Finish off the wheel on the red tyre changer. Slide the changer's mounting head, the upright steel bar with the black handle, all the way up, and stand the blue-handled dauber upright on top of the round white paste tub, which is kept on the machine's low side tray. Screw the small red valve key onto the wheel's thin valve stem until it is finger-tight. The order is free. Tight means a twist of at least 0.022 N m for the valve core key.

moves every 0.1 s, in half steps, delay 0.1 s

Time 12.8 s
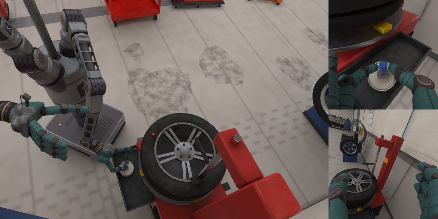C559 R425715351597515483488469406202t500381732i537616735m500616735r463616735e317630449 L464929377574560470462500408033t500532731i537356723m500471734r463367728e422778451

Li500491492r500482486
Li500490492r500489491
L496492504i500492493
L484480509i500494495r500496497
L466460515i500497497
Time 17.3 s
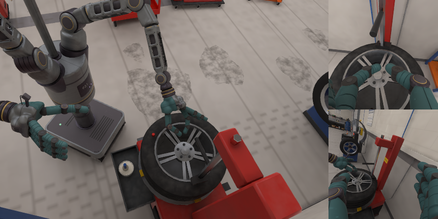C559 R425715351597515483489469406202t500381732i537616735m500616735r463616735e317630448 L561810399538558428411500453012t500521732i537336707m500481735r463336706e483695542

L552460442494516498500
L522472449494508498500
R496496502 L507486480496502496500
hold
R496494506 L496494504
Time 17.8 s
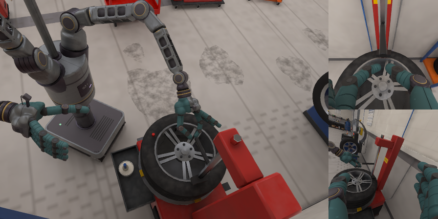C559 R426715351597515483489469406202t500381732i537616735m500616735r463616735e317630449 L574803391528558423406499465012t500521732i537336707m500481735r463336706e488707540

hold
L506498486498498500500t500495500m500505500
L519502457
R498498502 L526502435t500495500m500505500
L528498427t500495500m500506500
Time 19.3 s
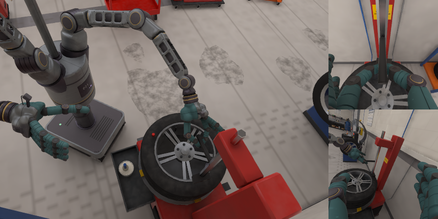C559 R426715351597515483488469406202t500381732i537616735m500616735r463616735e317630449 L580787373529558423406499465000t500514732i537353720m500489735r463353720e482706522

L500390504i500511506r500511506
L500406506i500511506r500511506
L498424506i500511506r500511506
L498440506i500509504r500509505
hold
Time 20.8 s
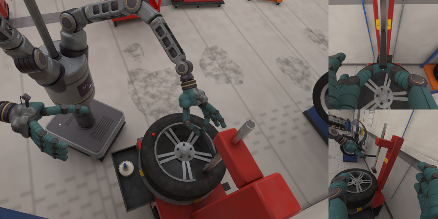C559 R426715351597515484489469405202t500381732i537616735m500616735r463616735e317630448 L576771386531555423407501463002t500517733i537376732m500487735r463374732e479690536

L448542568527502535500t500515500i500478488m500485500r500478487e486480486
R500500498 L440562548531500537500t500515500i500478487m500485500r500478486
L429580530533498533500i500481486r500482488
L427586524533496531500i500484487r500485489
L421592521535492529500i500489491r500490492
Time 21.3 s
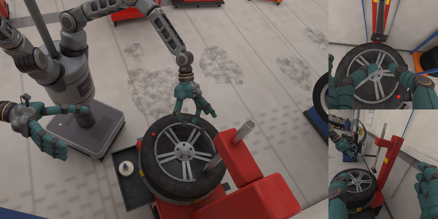C559 R426715350597515483488469406202t500381732i537616735m500616735r463616735e317630448 L562780402516574435409484461036t500533732i537348716m500469735r463347715e475682537

L421594521535490525500
L419596521537486521500i500497498r500496496
L419598521537484519500r500496496
L417596519537482515500r500496496
L415598521536482513500r500495495
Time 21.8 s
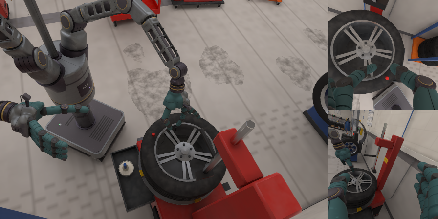C559 R425715351597515483488469406202t500381732i537616735m500616735r463616735e317630448 L543802405504590457419478446039t500535732i537336707m500468735r463340710e469681520

L417596521534480509500r500494495
L419596521532478505500
L423600521530476501500r500496496e455522409
L429604518530474499500r500500499e457536405
L448610516530476503500
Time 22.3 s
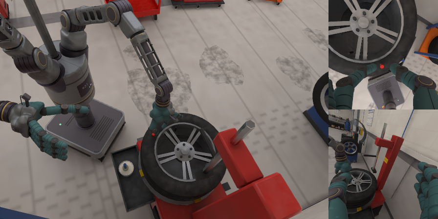C559 R425715351597515483488469406202t500381732i537616735m500616735r463616735e317630449 L524826409503598482432489427040t500535732i537336707m500468735r463335706e459683499

L472606509526474509500
L490574508516448509500
R502496506 L496532508506418506500
L498498506500400500500
L496492506498398498500
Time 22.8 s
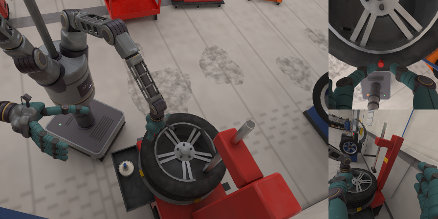C559 R426715350597515483488469406202t500381732i537616735m500616735r463616735e317630449 L517847411499600500469500405040t500535732i537336707m500468735r463336706e454698481

L496498504500398498500
L500500502500404500500
L500500502500440500500
L502496504502478498500
R498494506
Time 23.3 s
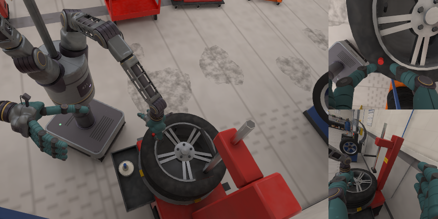C559 R425715351597515483488469406202t500381732i537616735m500616735r463616735e317630449 L517846411499600499549500413040t500535732i537336707m500468735r463336706e447697475

hold
hold
hold
hold
L498498504
hold
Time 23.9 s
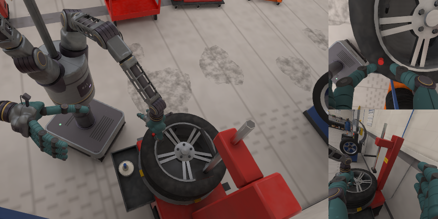C559 R425715351597515483488469406202t500381732i537616735m500616735r463616735e317630449 L517846411500600501549500413040t500535732i537336707m500468735r463336706e446697474

hold
hold
L498514510t500498499m500502499
L499532518t500494498i500503503m500509497r500502502
L499546518t500497500i500500499m500503500r500499500
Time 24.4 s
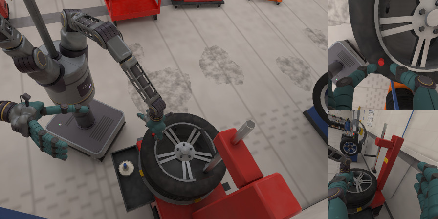C559 R425715351597515483488469406202t500381732i537616735m500616735r463616735e317630449 L516848412500600501549501413038t500535732i537336707m500469734r463336706e446698474

L500540508t500496499i500502501m500506499r500501502e518530499
L498524502t500490497i500505504m500514496r500507506e514522500
Lt500499500i500496496m500502500r500501501e506512500
Li500496497m500495502r500498498
Lt500504502i500496496m500491503
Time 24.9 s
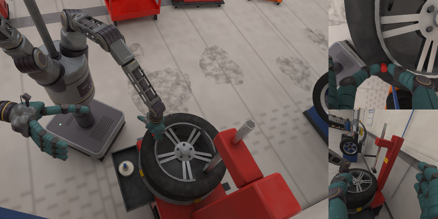C559 R426715351597515483488469406202t500381732i537616735m500616735r463616735e317630449 L516856413500600501549501413021t500528730i537345714m500478732r463339710e449702474

Li500494494
Li500494494
Li500494495m500499500
Lm500501500
hold
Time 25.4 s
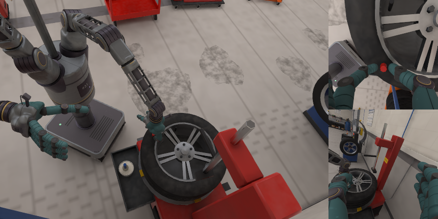C559 R426715351597515483488469406202t500381732i537616735m500616735r463616735e317630449 L516856413500600501549500413031t500531732i537336707m500471735r463336706e449702474

Lt500499500m500501500
Lt500495500m500505500
Lm500505500
Lt500495500m500505500
Lt500495500m500505500
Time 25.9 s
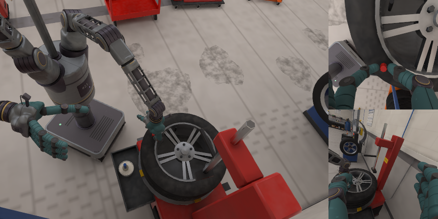C559 R425715351597515483488469406202t500381732i537616735m500616735r463616735e317630449 L516856413500600501549500413023t500527732i537336706m500476735r463336706e449702474

Lt500495500m500505500
Lt500499500m500501500
Lt500498499i500502502m500505498r500502502
Lt500496498i500507506m500509496r500508507
Lt500494497i500510508m500511495r500510508
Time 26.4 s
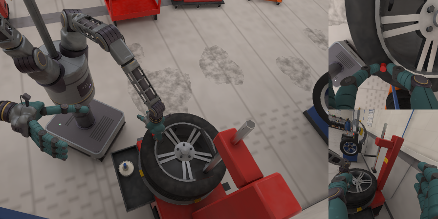C559 R425715351597515483488469406202t500381732i537616735m500616735r463616735e317630449 L516856413500600501549500413018t500524732i537336707m500478735r463336707e449702474

Li500510508m500510496r500510508
L504480506t500493498i500510508m500510497r500510508
L510456508i500510507r500510507
L528442513498494500500i500511507r500511507
L545452521500484500500i500511507r500511507
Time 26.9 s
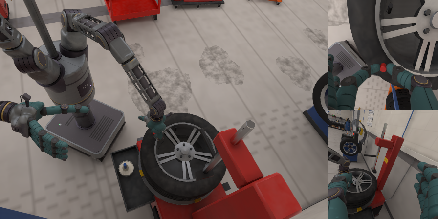C559 R426715351597515483488469406202t500381732i537616735m500616735r463616735e317630449 L518851414500600500550500413016t500524732i537353720m500479734r463353720e448700475

L565472532500472502500i500511507m500511496r500511507
L575488534500466502500i500511506r500511506e526542499
L585496537500462500500i500510505r500510505e526552495
L583500535500462500500e524560493
L581498537500464498500i500507503r500507503e526562495
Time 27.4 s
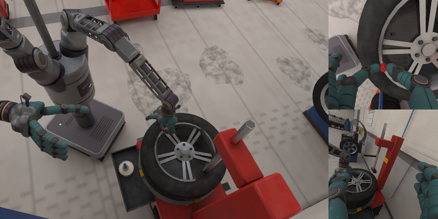C559 R426715351597515483488469406202t500381732i537616735m500616735r463616735e317630449 L536846421499600501571501430016t500523732i537369729m500479734r463369729e453704477

L577496535498466498500e514564488
L569496534498468496500e507572474
L557498526500474496500e495574470
L545498521500480496500e493574470
L537496515500484496500e493572474
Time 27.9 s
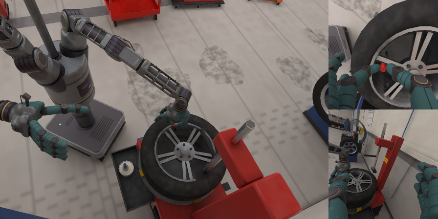C559 R425715351597515483488469406202t500381732i537616735m500616735r463616735e317630449 L553846429498600500588501452016t500523732i537374731m500479734r463375732e457720474

Le495550482
L506498504
R498496504
hold
hold
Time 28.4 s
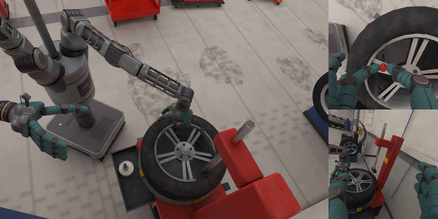C559 R425715351597515483488469406202t500381732i537616735m500616735r463616735e317630449 L556846430499600500590500457016t500523732i537374732m500479734r463375732e456728471

L500504506
L502518512
L502526514t500494498i500502501m500510497r500501501
L500524512
L498514506
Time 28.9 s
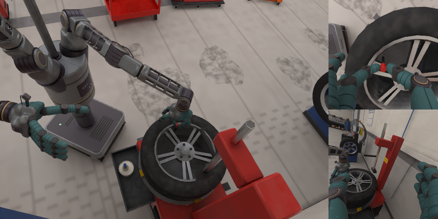C559 R426715351597515483488469406202t500381732i537616735m500616735r463616735e317630449 L557850431500600500590500456016t500523732i537375732m500479735r463375732e457730471

L498508504r500501500
L498504502500526498500
L498502504502566498500m500508497e519494517
L496500506502598500500e535478537
L496502506500610502500e550472556
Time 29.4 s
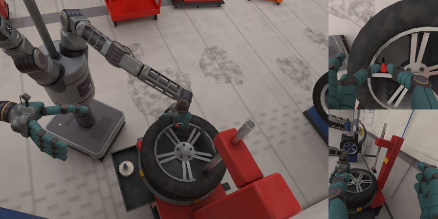C559 R425715351597515483488469406202t500381732i537616735m500616735r463616735e317630449 L557852431501600501574500432016t500524732i537376732m500480734r463376732e457730472

L496502506500614502500e552474562
L496500506500614502500
L494500504500612502500
L494500504500610502500
L494500506500608502500
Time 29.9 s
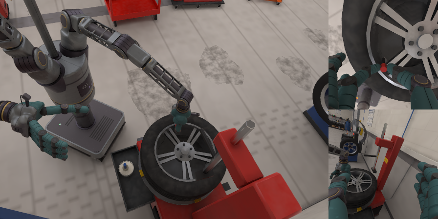C559 R425715351597515483488469406202t500381732i537616735m500616735r463616735e317630449 L558852431501600501482501402016t500524732i537376732m500480734r463376732e466722482

L492500508500608502500
L492500508500610502500
L494500508502610500500
L494500508502610500500
L494500510502610502500
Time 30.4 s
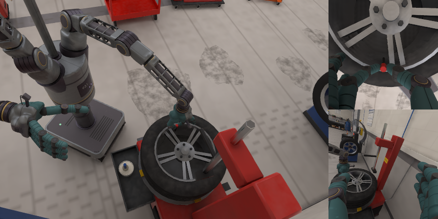C559 R425715351597515483489469406202t500381732i537616735m500616735r463616735e317630449 L557852430501600500408501460016t500524732i537376732m500480734r463376732e469721487

L496500510502610502500
L496500510502608502500
L496500510502608500500
L498500510502610500500
L498500510502610500500
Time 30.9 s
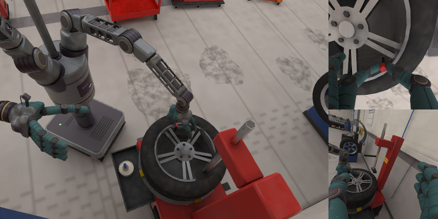C559 R425715351597515483489469406202t500381732i537616735m500616735r463616735e317630449 L557852431501600500416501554016t500523732i537376732m500479735r463376732e473721492

L498500508502608500500
L498500508502608500500
L498500508502608500500
L498500506502606500500
L498500506502606500500
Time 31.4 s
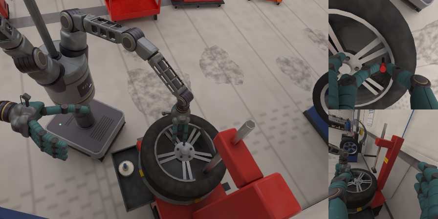C559 R425715351597515483489469406202t500381732i537616735m500616735r463616735e317630448 L557852431500600500489500599016t500523731i537376732m500479735r463376732e476722497

L498500506500604498500
L498500504500604498500
L498500504500604500500
L498500504502604500500
L498500504502604498500
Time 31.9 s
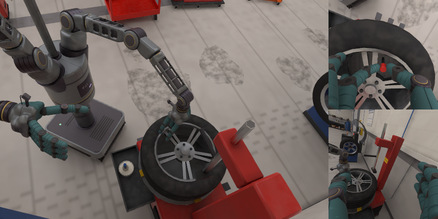C559 R425715351597515483488469406202t500381732i537616735m500616735r463616735e317630448 L557852431500600500580500561016t500523732i537376732m500479734r463376732e479724501

L496500504500606498500
L494500502500608500500e523536531
L494500502500612500500e533554545
L496500502500614500500e534566549
L496498500498614500500e529568543
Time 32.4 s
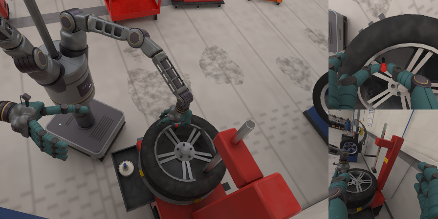C559 R426715351597515483489469406202t500381732i537616735m500616735r463616735e317630448 L557852432501600501595500468016t500524732i537376732m500480734r463376732e483729508

L496498500498578502500
L494498498498534502500e504532510
L490498496
hold
hold
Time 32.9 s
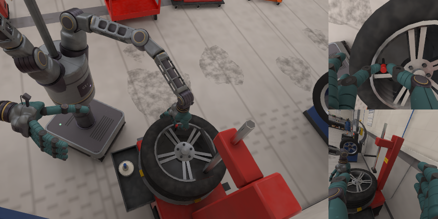C559 R426715351597515483489469406202t500381732i537616735m500616735r463616735e317630448 L558852432501600501571500430016t500524732i537376732m500481734r463376732e487737514

Lt500496499m500504499
L490494498t500499500m500501500
L490492498t500501500m500499500
L490490498t500501500m500498500
L492488498t500502499
L494482500t500502499m500497499
